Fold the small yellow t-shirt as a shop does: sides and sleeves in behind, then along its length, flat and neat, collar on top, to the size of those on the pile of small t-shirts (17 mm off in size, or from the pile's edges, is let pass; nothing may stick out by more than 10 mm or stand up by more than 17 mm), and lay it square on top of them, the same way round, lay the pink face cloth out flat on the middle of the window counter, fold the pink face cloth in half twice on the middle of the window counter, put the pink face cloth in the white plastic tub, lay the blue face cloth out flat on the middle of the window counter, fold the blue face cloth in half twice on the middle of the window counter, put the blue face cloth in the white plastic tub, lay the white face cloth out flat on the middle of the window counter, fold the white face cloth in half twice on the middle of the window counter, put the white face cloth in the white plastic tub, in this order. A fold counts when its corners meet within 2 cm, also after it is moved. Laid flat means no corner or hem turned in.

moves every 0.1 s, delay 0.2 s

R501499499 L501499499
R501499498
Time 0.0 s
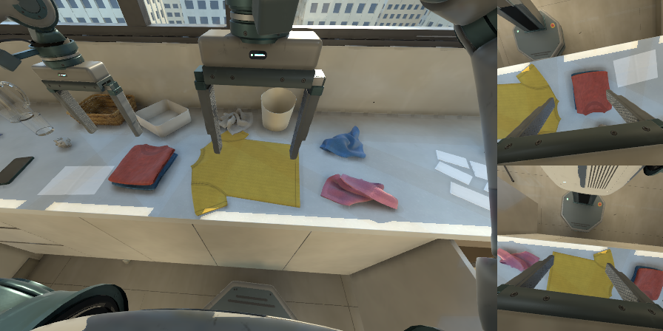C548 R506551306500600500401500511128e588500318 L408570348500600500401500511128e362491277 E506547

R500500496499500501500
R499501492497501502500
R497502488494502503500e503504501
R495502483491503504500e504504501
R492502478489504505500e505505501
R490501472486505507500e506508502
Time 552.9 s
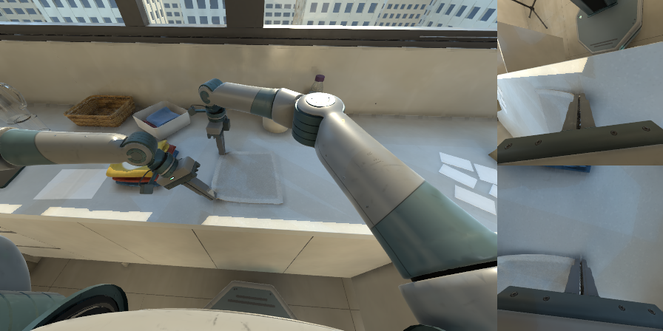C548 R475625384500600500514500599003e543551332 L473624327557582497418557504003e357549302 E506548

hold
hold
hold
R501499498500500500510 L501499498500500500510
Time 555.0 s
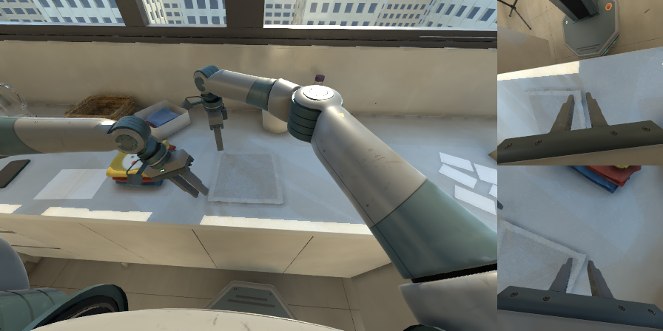C548 R473616385500600500474500597038e540546331 L464618327541591498409541504032e357543301 E506548

R499489499501478500500 L502489499501499509500
R499490499500478500500 L502489499501500509500
R500491498500478500500 L502489499500500509503
R500492498500478500500 L502489499500500509500
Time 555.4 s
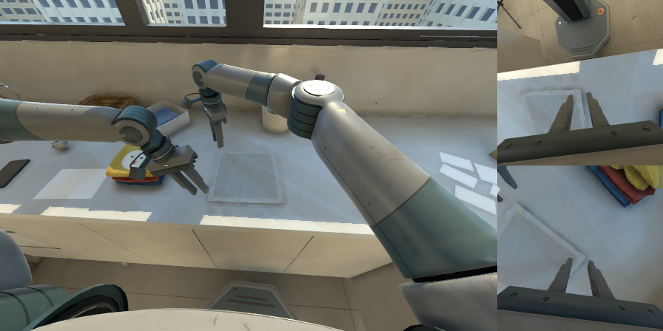C548 R472612385500600500450500587038e539544331 L464614327532595499405532504032e362536307 E506548

R500492498500479500500 L502489498500499509500
R500492499500479500500 L503490498501499509500
R500493498500478500500 L503491498501500509500
R501493498500477500500 L503492499500500508500
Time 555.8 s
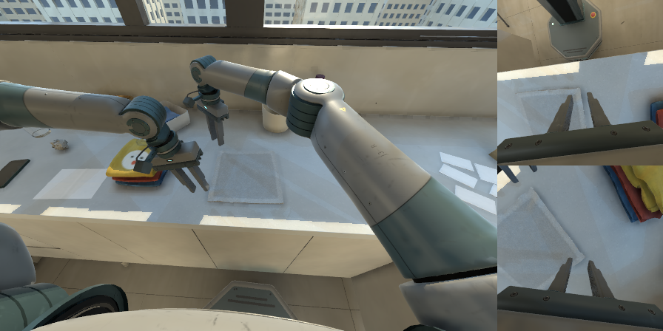C548 R472609385500600500429500571038e538543331 L464611327522598499402522504035e368531312 E506548

R501494498501476500500e498496499 L503492499500500507503
R501494498501476500500 L504493499500499506500
R501495498500476500500 L505493498500499506504
R501495498500476500500 L506493498500499506500
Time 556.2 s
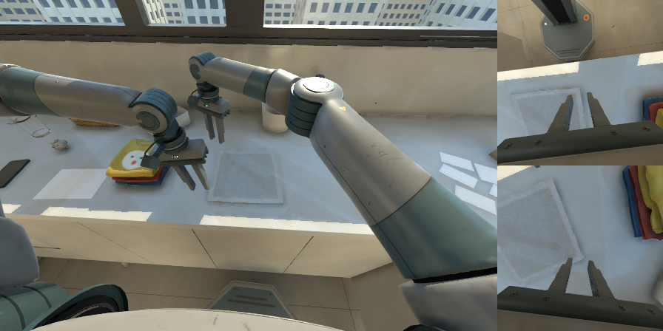C548 R471607385500600500413500550038e538542331 L465608327512599500401512504035e374526317 E506548

R501495498500476500500 L508494498500499506500
R501496498500476500500 L508494498500499506500
R502496498500477500500 L508495498500499506500
R501497498500484500500
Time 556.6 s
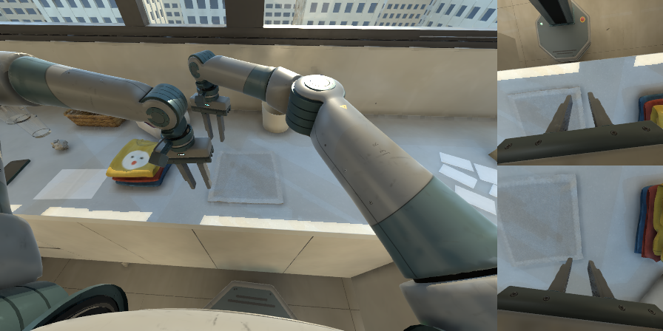C548 R471606384500600500403500523038e538541330 L467606326505600500400505502039e380522321 E506548

R501498498 L503497499
hold
hold
R501499498
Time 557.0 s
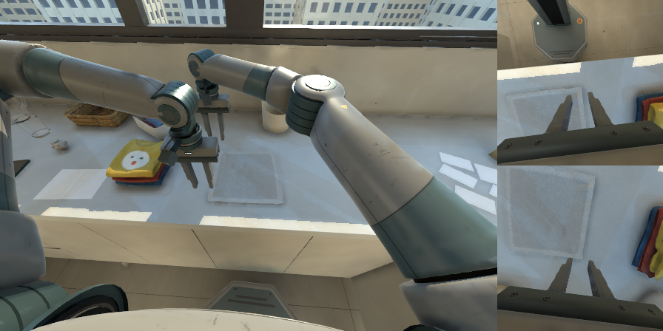C548 R471605384500600500400500502038e537541330 L468605326500600500400500501039e386520324 E506548

hold
hold
hold
hold
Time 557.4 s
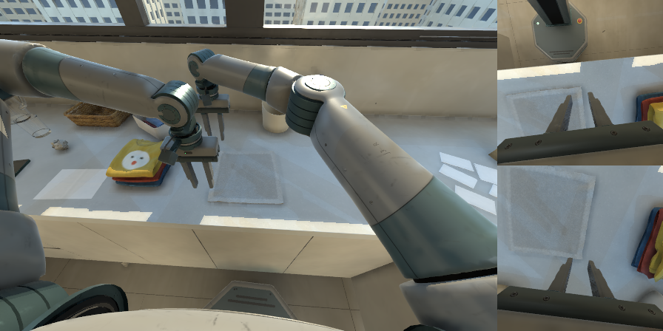C548 R471605384500600500400500502038e538541330 L468605326500600500400500501039e386520324 E506548

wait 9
R503503498 L504504499
R506508498 L507508500
R509513498 L510513501
R510516499500499500500 L511516502
R509519498e506510502 L511519502
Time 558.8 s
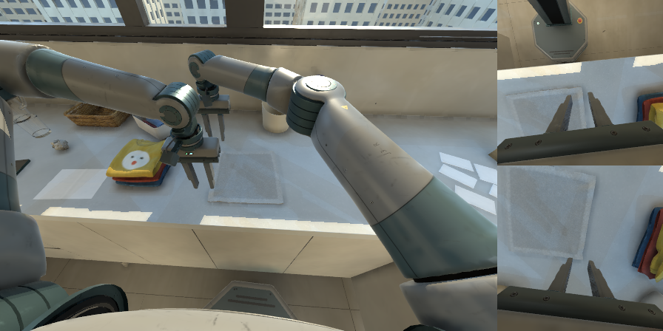C548 R472607384500600500400500502038e539542331 L469606326500600500400500502039e387520325 E506548

R509521498 L510521502
R507523498 L509523501
R506524499 L507524501
R504525498 L505525500
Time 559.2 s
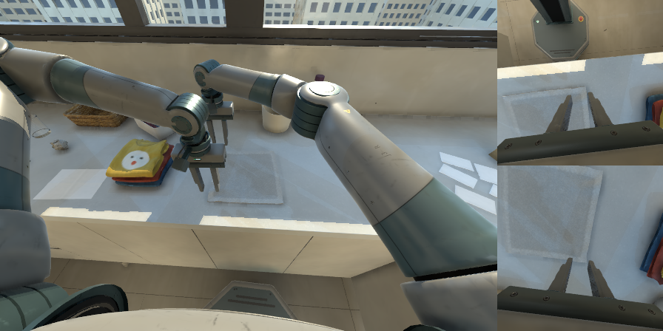C548 R475613384500600500400500501038e542545332 L472613327500600499400500502039e391524329 E506548

R503525498 L502524499e505515506
R501521498 L502522499
R501518498 L501518499
R501512499 L501514498
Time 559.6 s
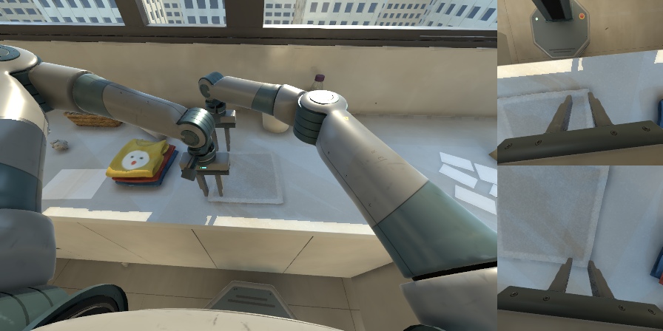C548 R476622384500600500400500501038e544550332 L474621328500600499400500501039e393529332 E506548

R501508499 L501509499
R501504499
hold
hold
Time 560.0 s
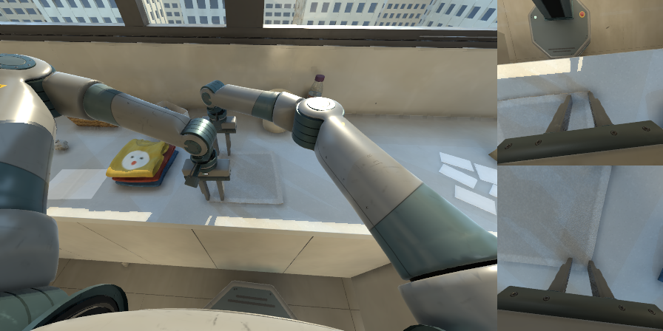C548 R476627384500600500400500501038e543553332 L474627328500600500400500501039e394533333 E506548

R502501499500500500496 L502501499500500500496
R503501499 L503501499
R505501499500500501496 L504501499500500500496
R505501499 L505501499
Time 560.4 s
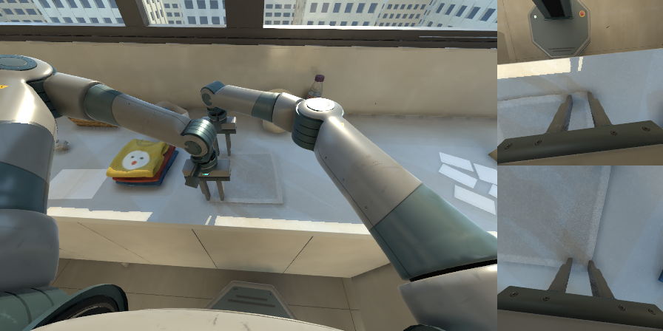C548 R476627384500600500400500501035e543554332 L474627328500600500400500501035e394533333 E506548

R506501498500500500496 L505501499500500500496
R506501498 L505501498
R506501499500500500496 L505501498500500500496
R506501499 L505501499
